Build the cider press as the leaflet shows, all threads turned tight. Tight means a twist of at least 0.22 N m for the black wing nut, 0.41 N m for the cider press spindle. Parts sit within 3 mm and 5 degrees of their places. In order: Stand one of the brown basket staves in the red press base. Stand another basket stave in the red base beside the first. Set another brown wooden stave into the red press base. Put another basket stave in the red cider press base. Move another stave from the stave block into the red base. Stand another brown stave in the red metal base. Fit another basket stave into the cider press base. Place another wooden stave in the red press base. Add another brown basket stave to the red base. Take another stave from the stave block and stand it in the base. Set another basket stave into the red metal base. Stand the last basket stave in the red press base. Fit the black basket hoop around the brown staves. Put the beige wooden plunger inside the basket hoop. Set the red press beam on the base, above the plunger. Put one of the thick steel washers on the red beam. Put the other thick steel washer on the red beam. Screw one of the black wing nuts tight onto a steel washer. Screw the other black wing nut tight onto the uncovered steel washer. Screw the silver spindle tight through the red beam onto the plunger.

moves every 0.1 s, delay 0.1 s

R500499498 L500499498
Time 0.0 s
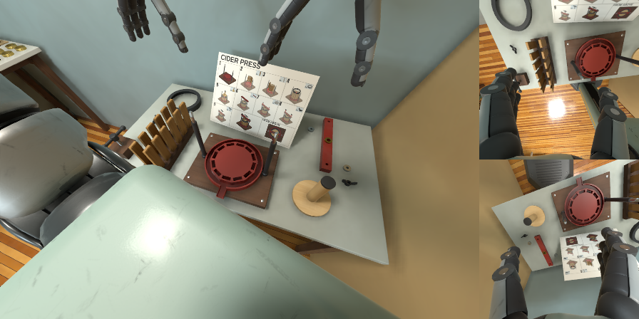C558 R530533318500600500415500553126t500425645i523574647m500574647r477574647e557470244 L452542364500600499585500448126t500576645i523426647m500426647r477426647e418475298

R500498498 L500497498
R500494498e499495501 L500493498e501495502
R501488498e501489502 L501488498e500489502
R501483498e501483502 L501483498e500483502
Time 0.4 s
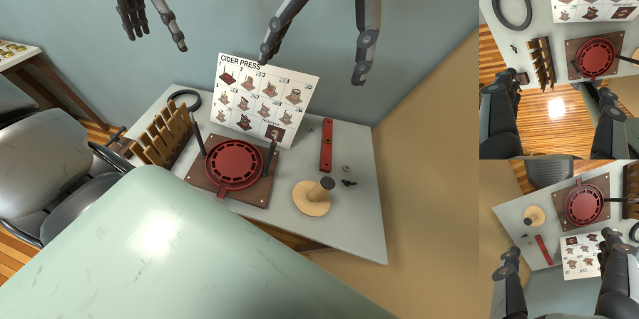C558 R530533318500600500415500553126t500425645i523574647m500574647r477574647e557471243 L452542364500600499585500448126t500576645i523426647m500426647r477426647e418476297

R501479498e498480501 L501478498e502479501
R500474498e494479500 L500474499e504477500
R500473498e493479500 L500473499e505477500
R500476499e496479501 L500476498e503478501
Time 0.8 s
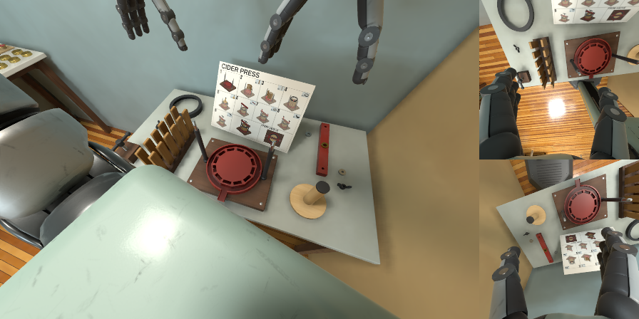C558 R530532318500600500415500553126t500425645i523574647m500574647r477574647e556471243 L452541364500600499585500448126t500576645i523426647m500426647r477426647e419476297

R501478499e497479501 L501477498e501479502
R501478498e498480501 L501477499e501480502
R500479498e500480502 L500479499e500480502
R500479498e501479502 L500479498e500479501
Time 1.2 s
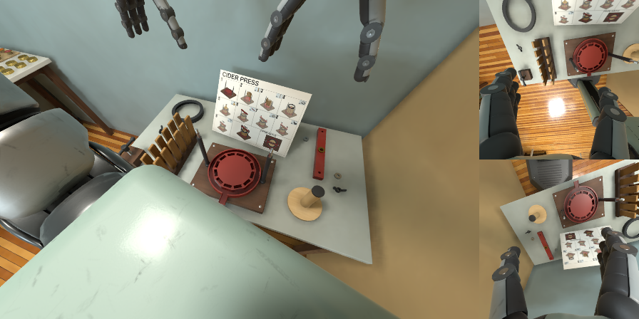C558 R530531318500600500415500553126t500425645i523574647m500574647r477574647e555471243 L452540364500600499585500448126t500576645i523426647m500426647r477426647e419475297

R501479498e500480502 L500479498e500479501
R501478498e499479501 L501477498e501479501
R500479498e499480501 L501478498e501480502
R500478498e499480501 L500478498e501479502
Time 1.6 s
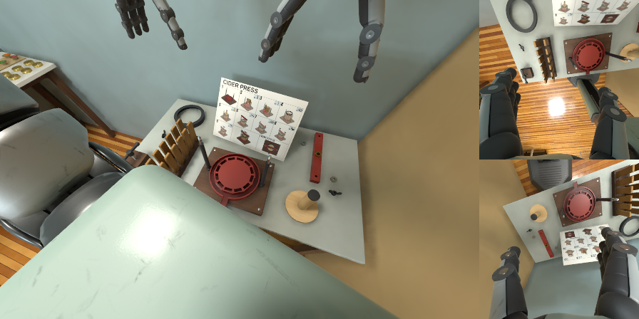C558 R530532318500600500415500553126t500425645i523574647m500574647r477574647e555471243 L452541364500600499585500448126t500576645i523426647m500426647r477426647e419476297

R500478498e498480501 L500478498e501479501
R500479498e500480502 L501479498e500480502
R501478498e500480502 L501478498e501479502
R501479498e500480502 L500478498e501479502
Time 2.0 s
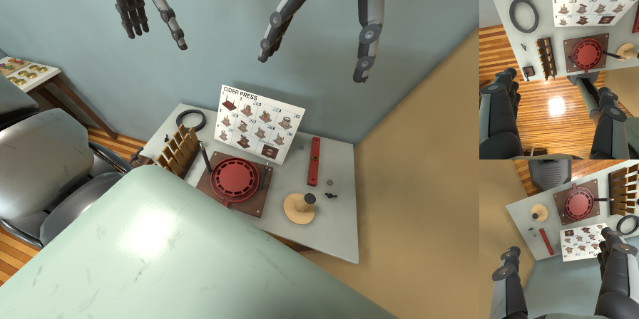C558 R530532318500600500415500553126t500425645i523574647m500574647r477574647e555471243 L452541364500600499585500448126t500576645i523426647m500426647r477426647e419476297

R501479498e499480501 L500478498e501479502
R500481497e501481502 L500481498e499481502
R500485498e505482504 L501484498e497483504
R500491498e504489504 L501490498e497489503
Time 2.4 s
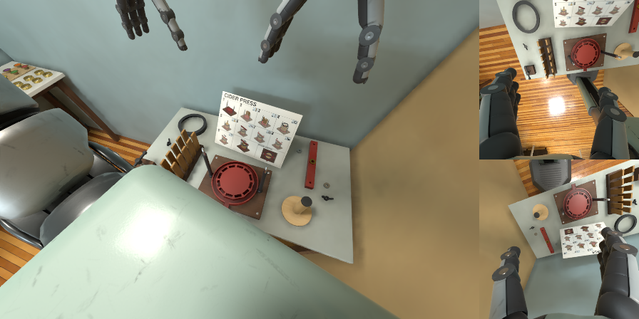C558 R530532318500600500415500553126t500425645i523574647m500574647r477574647e556471243 L452542364500600499585500448126t500576645i523426647m500426647r477426647e419476297

hold
hold
hold
L500498498
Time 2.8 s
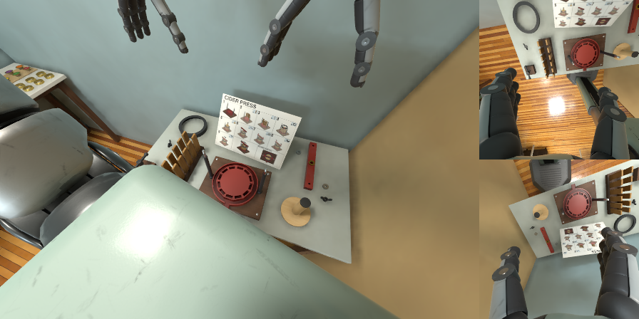C558 R530534318500600500415500553126t500425645i523574647m500574647r477574647e557471244 L452543364500600499585499448126t500576645i523426647m500426647r477426647e418475297

hold
B499501500
B494506502
B485515505
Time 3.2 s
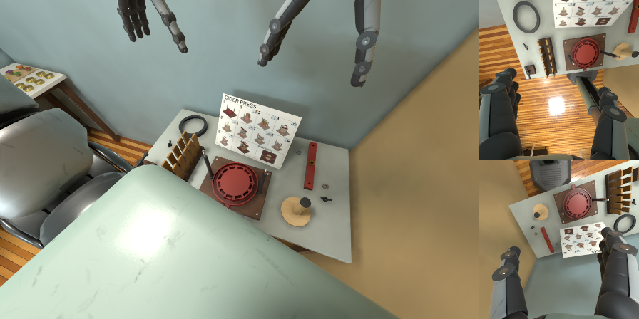C558 R530533318500600500415500553126t500425645i523574647m500574647r477574647e557471244 L452543364500600499585500448126t500576645i523426647m500426647r477426647e418475297

B475525509
B466533511
B461539513
B457542515
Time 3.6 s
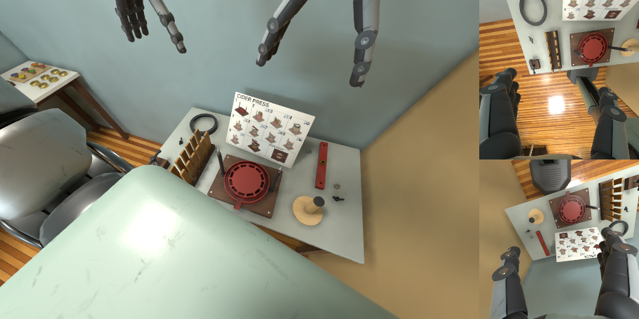C558 R529533317500600500415500553126t500425645i523574647m500574647r477574647e558470243 L451542363500600499585500448126t500576645i523426647m500426647r477426647e419475297

B456543515
B457542514
B461539513
B467533512
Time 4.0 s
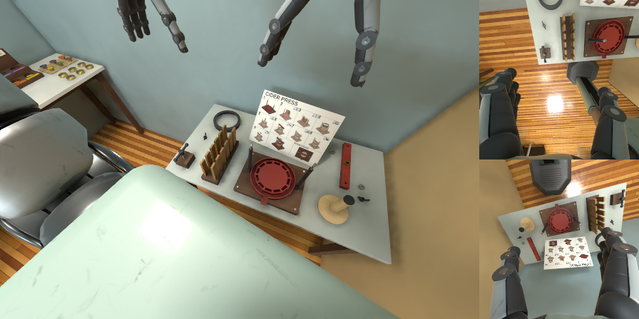C558 R530533318501600500415501553126t500425645i523574647m500574647r477574647e561471244 L453543364500600499585499448126t500576645i523426647m500426647r477426647e422475298

B473527510
B481518507
B490509503
hold
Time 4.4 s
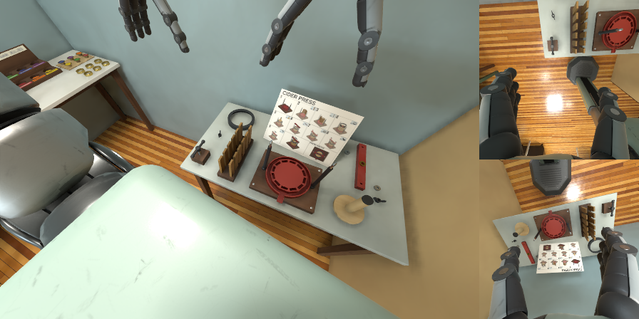C558 R531533318501600500415501553126t500425645i523574647m500574647r477574647e560471244 L453543364500600499585499448126t500576645i523426647m500426647r477426647e421475298

hold
hold
hold
hold
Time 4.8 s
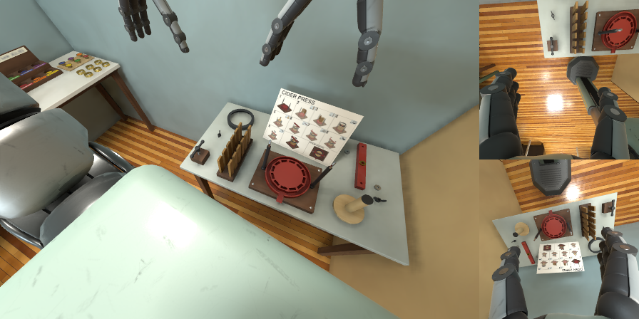C558 R531534318500600500415500553126t500425645i523574647m500574647r477574647e556471244 L453542364499600499585500448126t500576645i523426647m500426647r477426647e417475297

hold
hold
hold
hold
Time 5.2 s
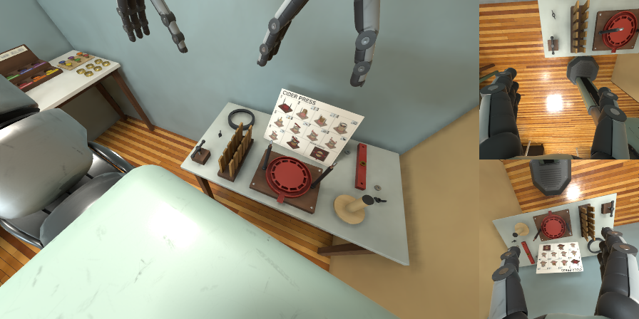C558 R530533318500600500415500553126t500425645i523574647m500574647r477574647e558471244 L452543364500600499585499448126t500576645i523426647m500426647r477426647e419475297

hold
L500499498i500497499r500497499
Li500489495r500489495
Li500482491r500480489
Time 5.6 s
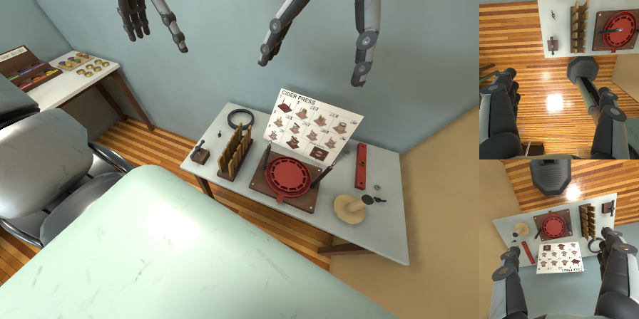C558 R530533318500600500415500553126t500425645i523574647m500574647r477574647e557471244 L452543364500600499585500448126t500576645i523424646m500426647r477424646e418475297

R499499497 Li500481489r500481489
Li500485490r500484489
Li500489492r500488491
Li500492493
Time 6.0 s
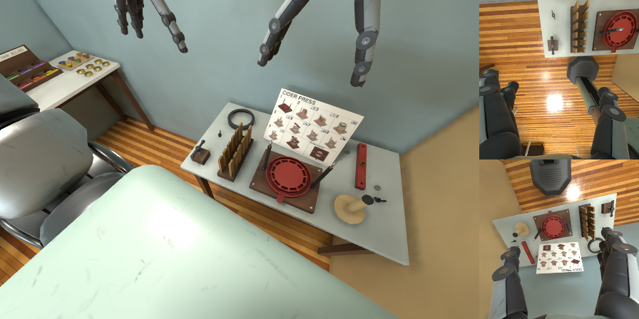C558 R530533318500600500415500553126t500425645i523574647m500574647r477574647e557470244 L452543364500600499585500448126t500576645i523404635m500426647r477403634e418475297

hold
Lt500499500m500501500
R509501495 Lt500496500m500504500
R523503491e518496489 Lt500492500m500508500
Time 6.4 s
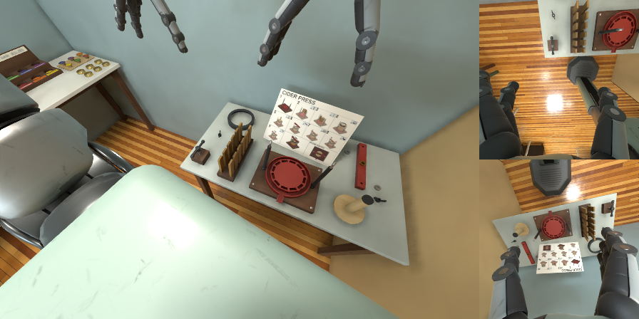C558 R530533318500600500415500553126t500425645i523574647m500574647r477574647e557470244 L452543364500600499585500448126t500575645i523398629m500427647r477397629e418475297

R539512486e534497486 Lt500490500m500510500
R549522483e547502488 Lt500489500m500510500
R554528482 Lt500491500m500510500
R553529483 Lt500492500m500510500
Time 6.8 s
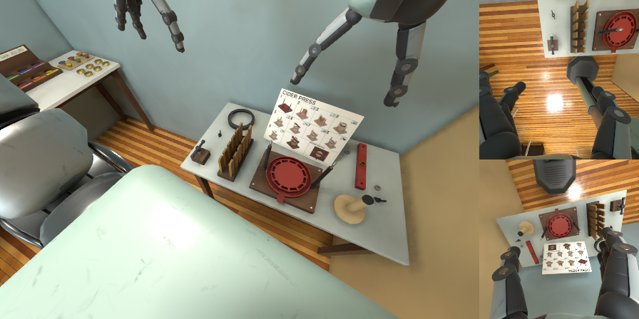C558 R548541313500600500415500553126t500425645i523574647m500574647r477574647e572470238 L452542364500600499585499448107t500564645i523398629m500439647r477397629e418475297

R551529483 Lt500494500m500511500
R551529482 Lt500494500m500511500
R551528482e534512484 Lt500494499m500511500
R552529482e534515485 Lt500493499m500511500
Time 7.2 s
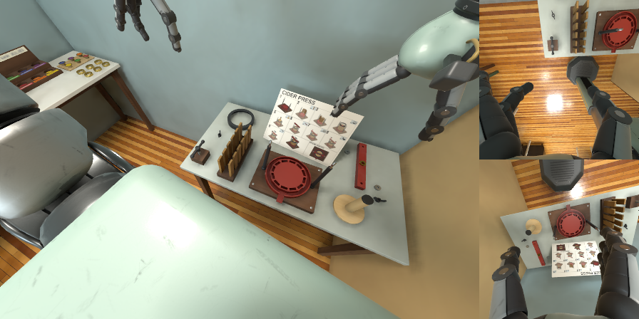C558 R570553306500600500415500553126t500425645i523574647m500574647r477574647e592475232 L452543364500600499585499448087t500556646i523398629m500451647r477397629e417475297

R552530482 Lt500492499m500512500
R551532483500500500500 Lt500492500m500512500
R549534484 Lt500491500m500512500
R547536485e525519489 Lt500491500m500512500
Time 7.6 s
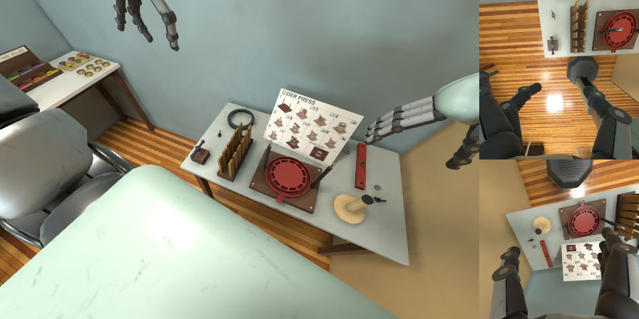C558 R593567299499600500415500553126t500425645i523574647m500574647r477574647e607482225 L452542364500600499585500448066t500548645i523398629m500465647r477397629e417475298

R543539486e522519491 Lt500491500m500512500
R539543486e525525494 Lt500491500m500506500
R534548488e529534498 Lt500490500m500505500
R528552491e529538501 Lt500489500
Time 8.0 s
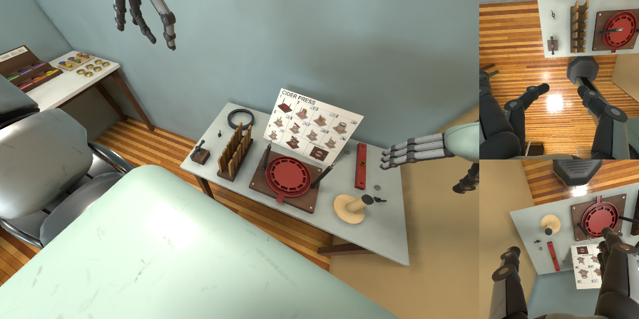C558 R611586293500600500415500553126t500425645i523574647m500574647r477574647e618492220 L452542364500600499585500448045t500539645i523398629m500476647r477397629e417475297

R519547493500500500500e524536504 Lt500488500
R509537496e517529504 Lm500502500
R502522498 Lt500488497i500502502m500519493r500502502
Lt500498500i500499500m500501500r500501500
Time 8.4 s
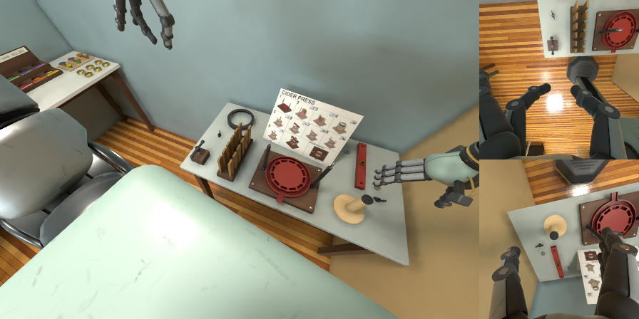C558 R618605291499600499415500553126t500425645i523574647m500574647r477574647e628507221 L452542364500600499585500448030t500527645i523398629m500479647r477397629e417475297

Lt500497500m500497501
Lm500491503r500499499
R500500499 Lr500496496
Lm500498500r500496496
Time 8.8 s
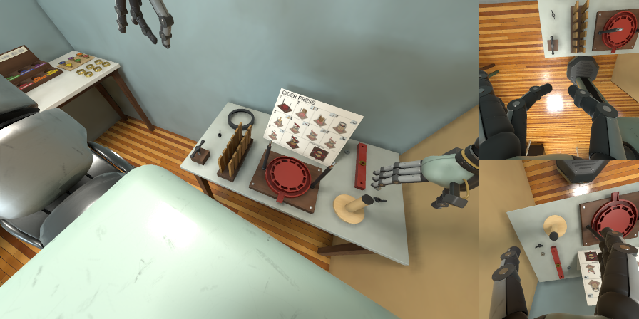C558 R618605291500600500415500553126t500425645i523574647m500574647r477574647e629508221 L452542364500600499585500448025t500523645i523397629m500480647r477401632e417475297

Lr500496496
L500499498
L499499497
hold
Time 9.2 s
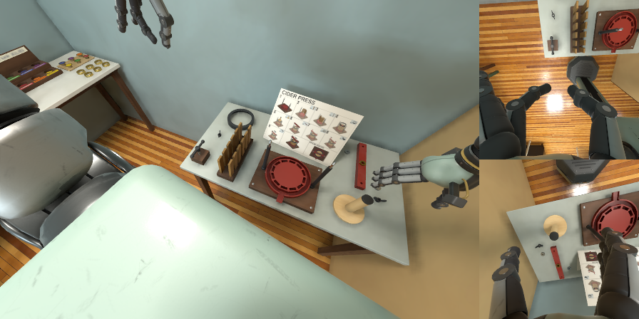C558 R618606291500600500415500553126t500425645i523574647m500574647r477574647e629508221 L452542364500600499585500448026t500523645i523397629m500479647r477400632e417475297

hold
hold
hold
L499499499
L497500499501498499500
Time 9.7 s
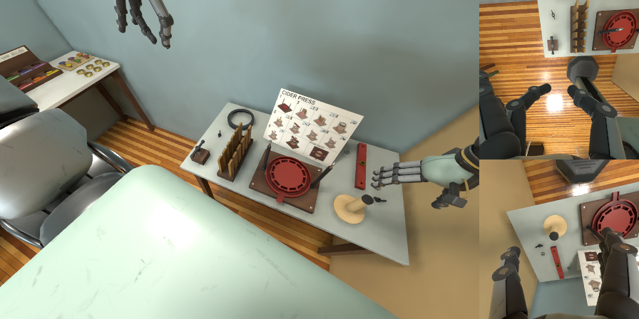C558 R618606291500600500415500553126t500425645i523574647m500574647r477574647e629508221 L452542364500600499585500448026t500523645i523397629m500479647r477400632e417475297

L494500499501496498500
L490501499501495497500
L488502499501493496500e488505497
L487504499501491495500e485507496
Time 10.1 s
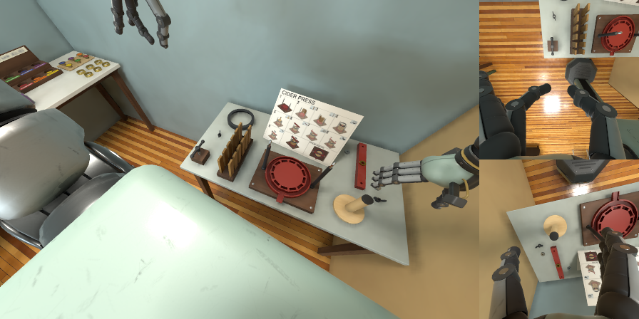C558 R618606291500600500415500553126t500425645i523574647m500574647r477574647e629508221 L450543364502600500588498452026t500523645i523397629m500479647r477400632e413477297

L486505500501490495500e482510496
L485506500501489494500e479513496
L485508500501488493500e476516496
L485511500500487491500e474519496
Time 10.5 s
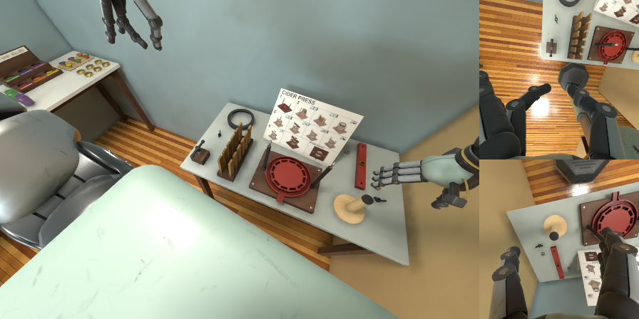C558 R618606291500600500415500553126t500425645i523574647m500574647r477574647e629508221 L444545365510599503593491465026t500523645i523397629m500479647r477400632e405481294

L487513500500486490500e473522497
L490516500499485490500e472526498
L494517500498485489500e473529500
L498519502498485488500e474532501
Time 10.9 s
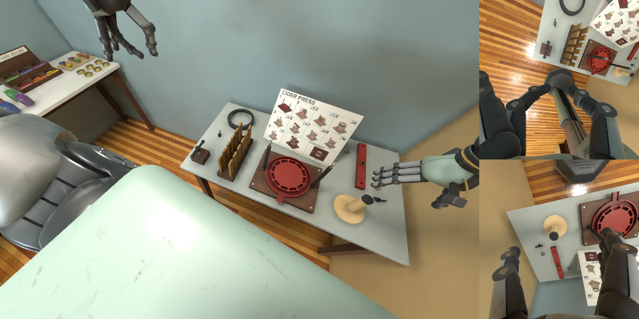C558 R618606291500600500415500553126t500425645i523574647m500574647r477574647e629508221 L439551365523597505596477486026t500523645i523397629m500479647r477400632e393491292

L503521502497485488500
L509521502496486487500
L516521502495487487500
L523521503494487487500
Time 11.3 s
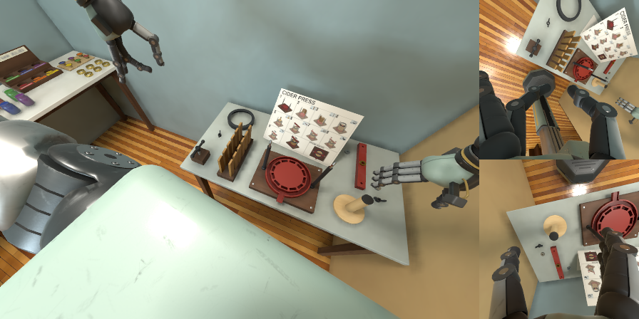C558 R618606291500600500415500553126t500425645i523574647m500574647r477574647e630508221 L441560367540591508591460509026t500523645i523397629m500479647r477400632e381507293

L530520503492487486500
L536519502490488486500e493543521
L541518501488488487500e498542525
L547516499487488488500e503542528
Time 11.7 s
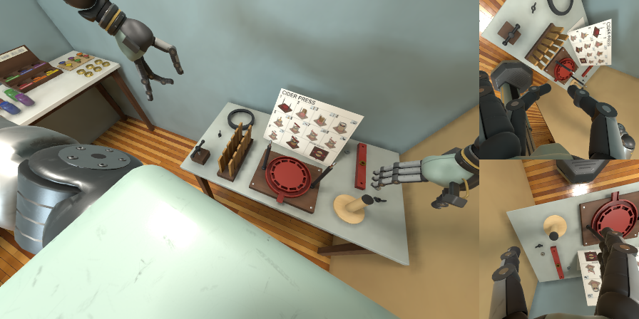C558 R618605291500600500415500553126t500425645i523574647m500574647r477574647e630508221 L453569369556583506578445531026t500523645i523397629m500479647r477400632e376525299

L552512497486490489500e508536530
L556507495486491491500e513532534
L557506491485491493500e519527536
L557509488482490496500e523523535
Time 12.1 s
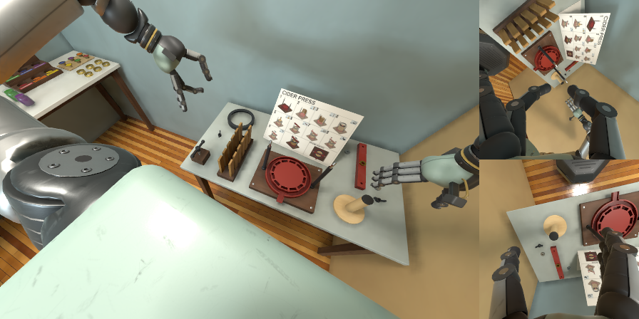C558 R618606291500600500415500553126t500425645i523574647m500574647r477574647e630508221 L476575368568573500562443554026t500523645i523397629m500479647r477400632e380541312

L552517487477488500500e527517535
L542525487474486505500e528511532
L535529487474485509500e528504531
R500499498 L529529487476484511500e527500526
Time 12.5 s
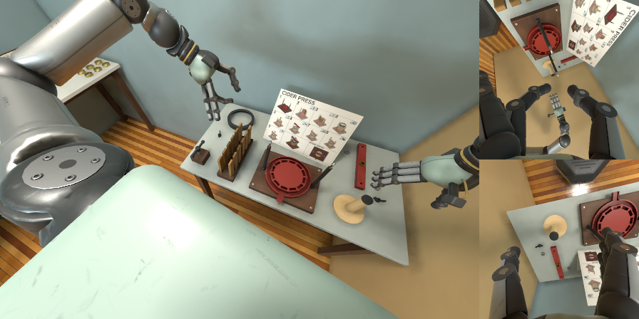C558 R618606291500600500415500553126t500425645i523574647m500574647r477574647e629508221 L498583363569572488550465579026t500523645i523397629m500479647r477400632e390548327

L526529486478483514500e530497525
L522528486481483516500e529493525
L517525488485483517500e529489521
L513524490487483517500e530487518
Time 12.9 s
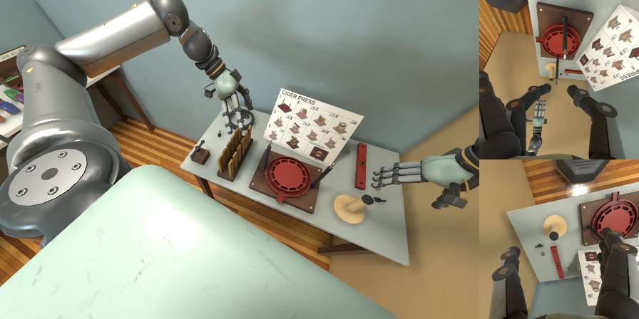C558 R618605291500600500415500553126t500425645i523574647m500574647r477574647e629508221 L509595358557579479531503595026t500523645i523397629m500479647r477400632e402547337

L509524492489482518500e529484517
L504521496492482518500e527481514
L499518499495482517500e526482511
L496516501497482517500e523480509
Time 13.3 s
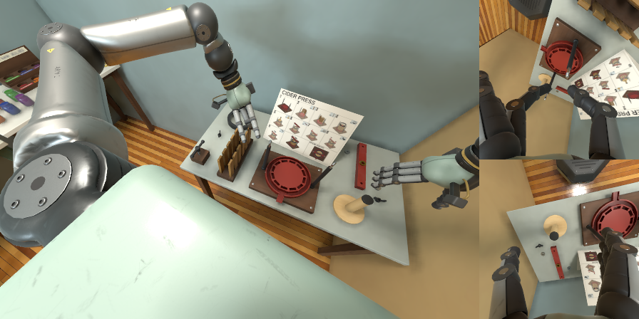C558 R618605291500600500415500553126t500425645i523574647m500574647r477574647e629508221 L513606355540589478502523597026t500523645i523397629m500479647r477400632e414540344

L493514503499482516500e524480507
L491511506500482515500e522480505
L490509507501483513500e519480503
L488507509503484512500e518481502
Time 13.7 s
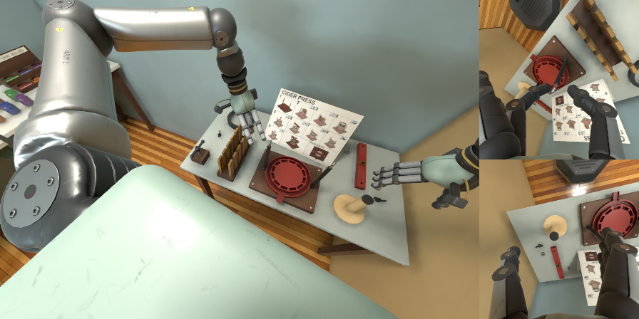C558 R618605291500600500415500553126t500425645i523574647m500574647r477574647e629508221 L510613357523596485470522593026t500523645i523397629m500479647r477400632e422532347

L487504509504486511500e515483501
L487502509504487510500e516485501
L488501509504488508500e513487500
L490500508504490506500e511488499
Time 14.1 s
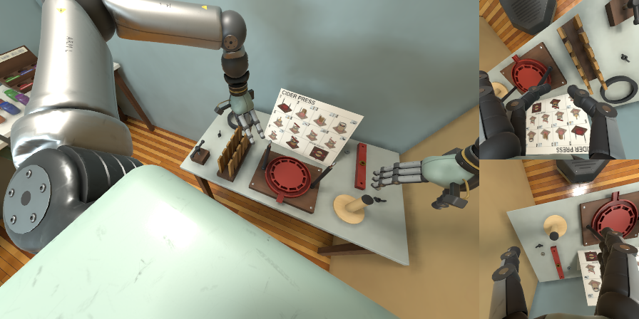C558 R618606291500600500415500553126t500425645i523574647m500574647r477574647e629508221 L504615362509599493447511584026t500523645i523397629m500479647r477400632e429524347

L491500507503491505500e510490499
L492499505503493504500e509493500
L494499503502496503500e507495500
L497499501501498502500
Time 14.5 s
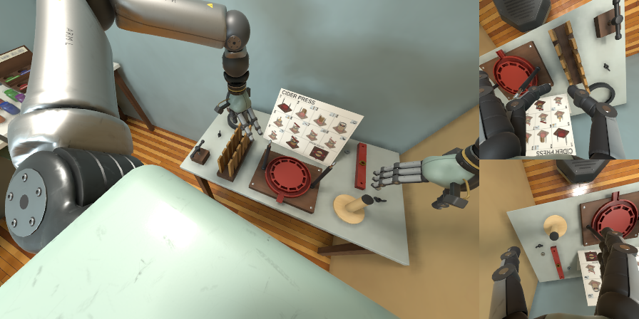C558 R618605291500600500415500553126t500425645i523574647m500574647r477574647e629508220 L500615365502600499436502577026t500523645i523397629m500479647r477400632e431520346

hold
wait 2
L499499499
hold
L498499499
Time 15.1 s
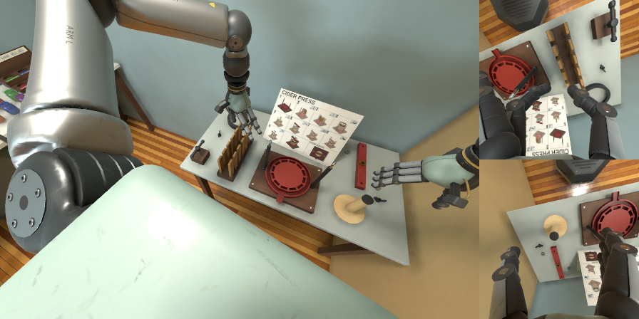C558 R618605291500600500415500553126t500425645i523574647m500574647r477574647e629508220 L499615366500600500434500575026t500523645i523397629m500479647r477400632e432519346

hold
hold
hold
L499503499502498498500
L499509498504496495500
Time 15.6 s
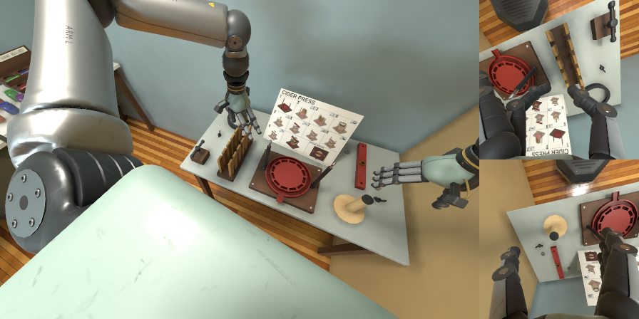C558 R618605291500600500415500553126t500425645i523574647m500574647r477574647e629508220 L499615366500600500434500575026t500523645i523397629m500479647r477400632e432519346

L498520498506494492500
L498532498509491488500
L497540497514487484500e463540496
L497542497518484482500e461549493
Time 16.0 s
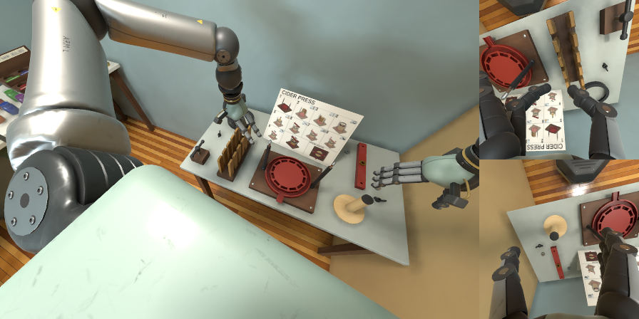C558 R618605291500600500415500553126t500425645i523574647m500574647r477574647e629508221 L499624366511599509428501569026t500523645i523397629m500479647r477400632e423526346

L498546497520483481500e467552492
L498546497520483483500
L498537497516487488500
L498526498510493493500e491528494
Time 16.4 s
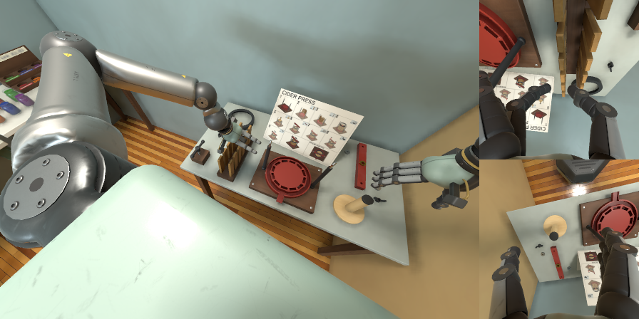C558 R618605291500600500415500553126t500425645i523574647m500574647r477574647e630508221 L500644366530587540414506551026t500523645i523397629m500479647r477400632e410546342

L499516498505497496500
L499506499
hold
hold
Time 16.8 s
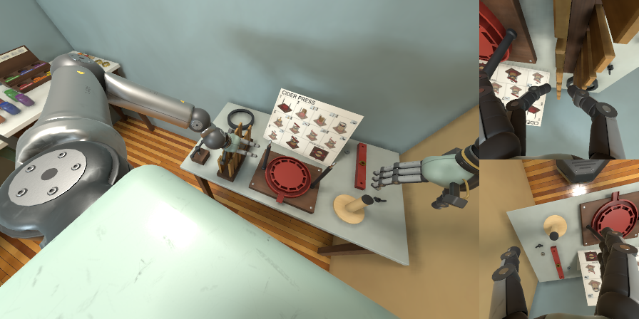C558 R618606291500600500415500553126t500425645i523574647m500574647r477574647e629508221 L499651366532580550411508545026t500523645i523397629m500479647r477400632e407554341

hold
hold
hold
L501500499
hold
